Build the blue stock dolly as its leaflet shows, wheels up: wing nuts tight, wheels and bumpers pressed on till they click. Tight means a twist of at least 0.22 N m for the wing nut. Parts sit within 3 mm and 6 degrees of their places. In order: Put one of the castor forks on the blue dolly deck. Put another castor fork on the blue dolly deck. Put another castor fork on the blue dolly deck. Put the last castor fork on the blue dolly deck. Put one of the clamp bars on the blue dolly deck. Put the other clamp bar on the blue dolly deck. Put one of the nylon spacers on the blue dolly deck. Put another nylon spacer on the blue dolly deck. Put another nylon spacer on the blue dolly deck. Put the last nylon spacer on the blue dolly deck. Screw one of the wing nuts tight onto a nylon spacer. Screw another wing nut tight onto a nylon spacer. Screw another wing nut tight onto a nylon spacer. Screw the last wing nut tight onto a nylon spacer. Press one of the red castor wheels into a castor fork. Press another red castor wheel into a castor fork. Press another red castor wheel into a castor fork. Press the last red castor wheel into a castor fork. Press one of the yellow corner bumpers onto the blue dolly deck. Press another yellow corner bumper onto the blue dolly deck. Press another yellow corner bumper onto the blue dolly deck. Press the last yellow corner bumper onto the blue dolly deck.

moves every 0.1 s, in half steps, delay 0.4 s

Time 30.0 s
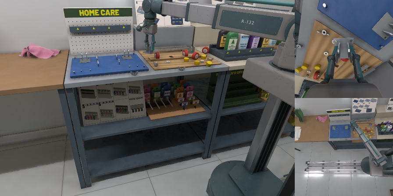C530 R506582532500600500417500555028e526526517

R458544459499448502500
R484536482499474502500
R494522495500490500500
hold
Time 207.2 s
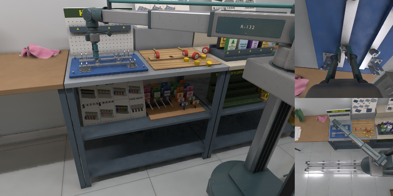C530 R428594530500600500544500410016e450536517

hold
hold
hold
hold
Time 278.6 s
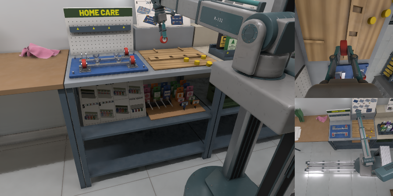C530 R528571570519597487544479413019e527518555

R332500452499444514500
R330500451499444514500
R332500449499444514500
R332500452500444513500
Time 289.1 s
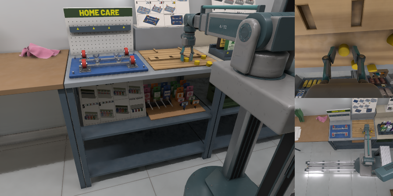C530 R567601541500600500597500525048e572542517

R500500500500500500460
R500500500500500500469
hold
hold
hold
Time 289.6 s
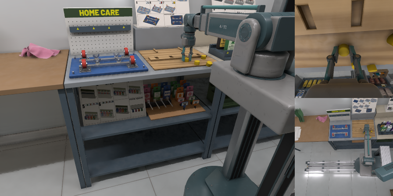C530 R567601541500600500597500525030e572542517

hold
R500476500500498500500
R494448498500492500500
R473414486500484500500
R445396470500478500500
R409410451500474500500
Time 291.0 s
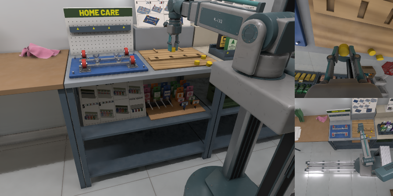C530 R539581526501600500587499549030e552526505

R377516434499474502500
R410526452499482502500
R445532470
R474528485
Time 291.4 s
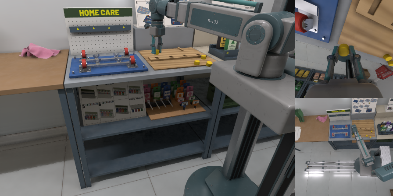C530 R514581512501600500577499564030e531526494

R489518494
R496510499
hold
hold
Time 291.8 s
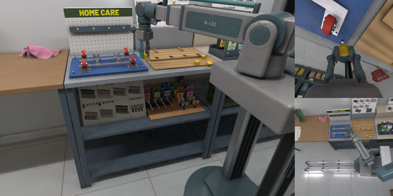C530 R500585504501600500570500571030e517529487

hold
R502516501
R503530500
R503538500
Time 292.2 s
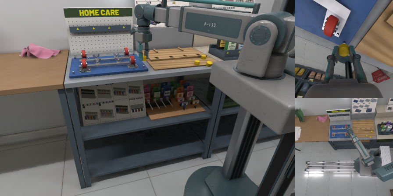C530 R499587504500600500570500571030e516531486

R502534501
R500522500
R500512500
hold
hold
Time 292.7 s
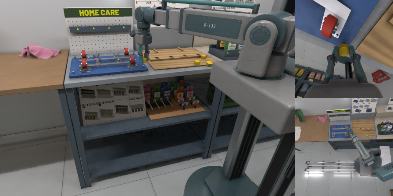C530 R499591504500600500570500571030e517534486

hold
R500502500
R500506500
R500510500
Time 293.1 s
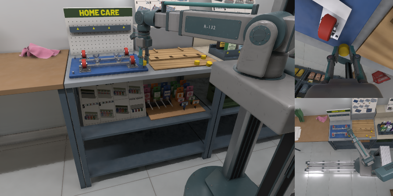C530 R500594504500600500570500571030e517536486

R500512500
R500512500
R500512500
R500514500
R500514500
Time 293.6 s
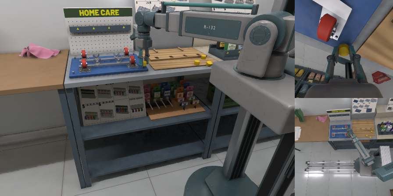C530 R500595504500600500570500571030e517537486

R500514500
R500512500
R500510500
hold
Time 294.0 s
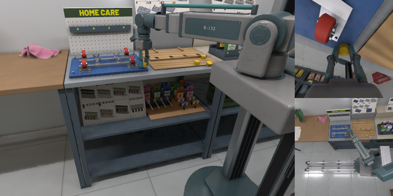C530 R500597504500600500570500571030e517539486

R500500500500500500500
hold
hold
hold
hold
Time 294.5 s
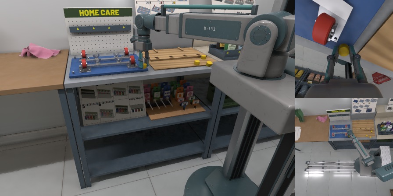C530 R500598504500600500570500571030e517540486

hold
hold
R499498502
hold
hold
hold
hold
R499500502500500500516
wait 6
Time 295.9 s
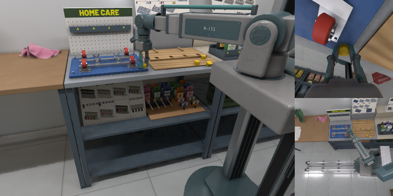C530 R500598504500600500570500571031e517540486

hold
R504476501500502500500
R518452504500506500505
R557438514500518500500
R602442529500530500500
R639460540500540500500
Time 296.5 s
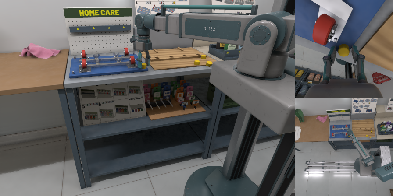C530 R499598504500600500570500571046e517540486

R656478544500544500497
R662490546500546500500
R665498546500546500500
R667500547500546500500
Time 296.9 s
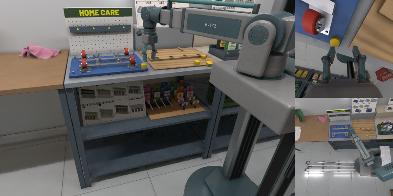C530 R510589507500600500578500563051e523533487

R667502547501546498500
R665502549501548498500
R665506549500548497500
R655514546500544497500
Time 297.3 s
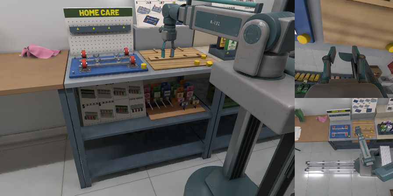C530 R537587515499600500591501541048e546530493

R637522539500538497500
R597532528501528498500
R558538517
R527532508501508498500
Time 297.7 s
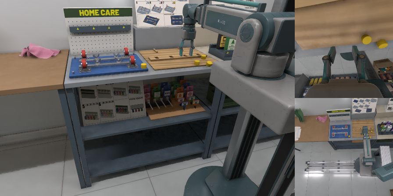C530 R564587523499600500599501515048e569531498

R509522505
hold
R500504500
hold
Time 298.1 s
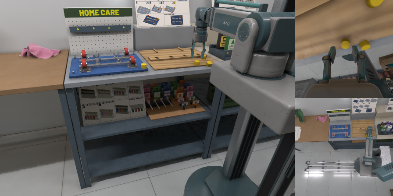C530 R580592528499600500600501500048e584534503

hold
hold
R500514500
R502526501
R502534501
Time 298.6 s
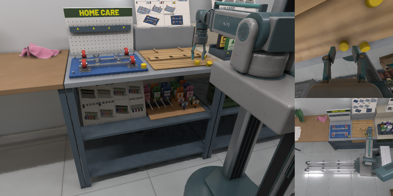C530 R580594528500600500600500499048e584536503

R500530500
R500522500
R500514500
R500508500
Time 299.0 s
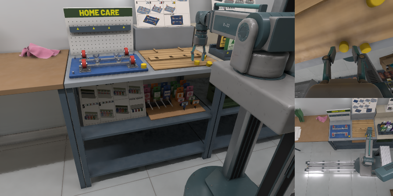C530 R581597528500600500600500499048e584538503

hold
hold
R500500500500500500460
R500500500500500500460
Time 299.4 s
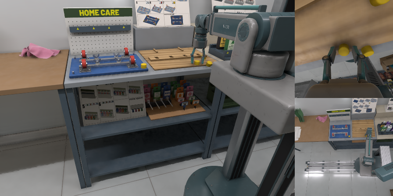C530 R581600528500600500600500499048e584541503

R500500500500500500460
R500500500500500500461
hold
hold
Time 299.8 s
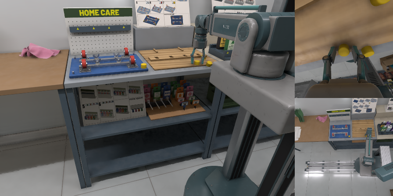C530 R581600528500600500600500499044e584542503

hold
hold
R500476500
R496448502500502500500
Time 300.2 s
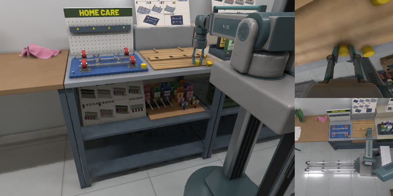C530 R581600528500600500600500499031e584542503

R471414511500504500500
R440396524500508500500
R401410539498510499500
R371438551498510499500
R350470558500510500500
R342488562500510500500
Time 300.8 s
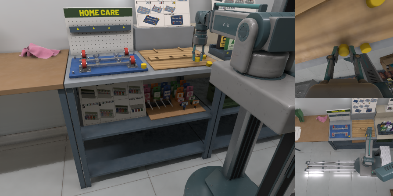C530 R580593528500600500600500498031e583536503

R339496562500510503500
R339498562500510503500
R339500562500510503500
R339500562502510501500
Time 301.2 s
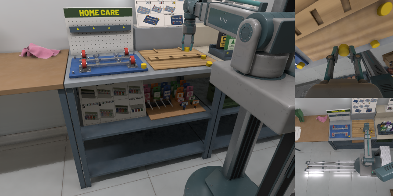C530 R561581536501600500600499492031e567526512

R339502562500510500500
R341502560500510500500
R342502562499510502500
R343502560500510503500
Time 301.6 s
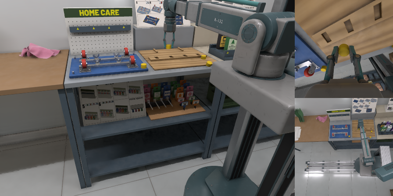C530 R534581546500600500599500486031e544525523

R353508558500508503500
R368516551502508501500
R405526537
R441530523
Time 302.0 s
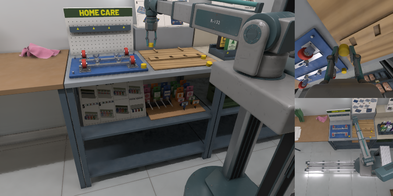C530 R508581556501600500598499480031e520525535

R474526510
R490518503
R497510500
hold
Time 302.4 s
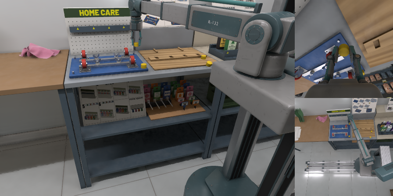C530 R485583565500600500597500476031e499527544

hold
hold
R500514500
R501528498
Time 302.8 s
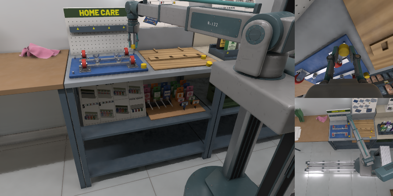C530 R482587566500600500597500476031e496530545

R501538498
R501534498
R501524498
hold
hold
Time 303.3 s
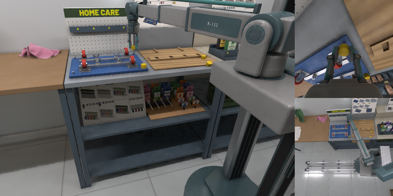C530 R482589566500600500597500476031e496532545

hold
hold
R500502500
R500506500
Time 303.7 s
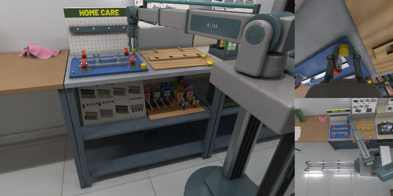C530 R482594566500600500597500476031e497536545

R500510500
R500512500
R499512502
R500514500
R500514500
R500514500
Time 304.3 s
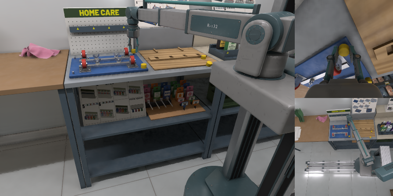C530 R482594566500600500597500476031e497537545

R500514500
R500514500
R500510500
hold
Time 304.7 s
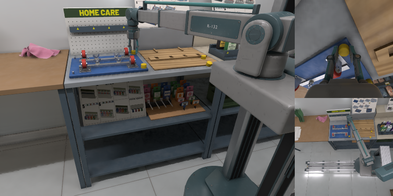C530 R482596566500600500597500476031e497539545

hold
R498504499
R498500499
R498498499
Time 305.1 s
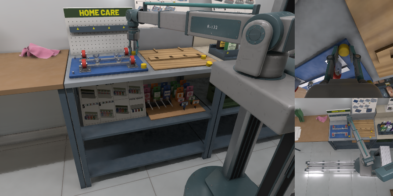C530 R482598566500600500597500476031e497540545

hold
hold
R500500500
R500500500500500500515
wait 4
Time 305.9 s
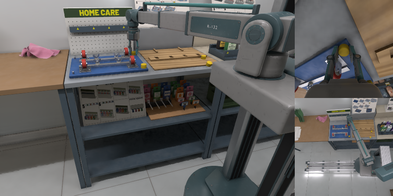C530 R482598566500600500597500475031e497540545

hold
hold
hold
R506476499
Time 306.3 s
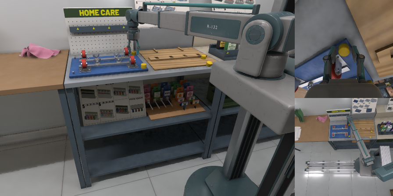C530 R482598566500600500597500476046e496540545

R518450499500500500505
R562436495500496500500
R610440490500494500500
R649460485500492500500
R666478483500490500497
R673492483500490500500
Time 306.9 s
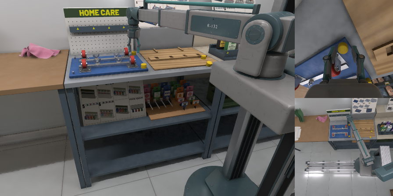C530 R484593566500600500597500476046e497537545

R673498483498490499500
R675500485498490499500
R673500483498490499500
R675500485500490500500
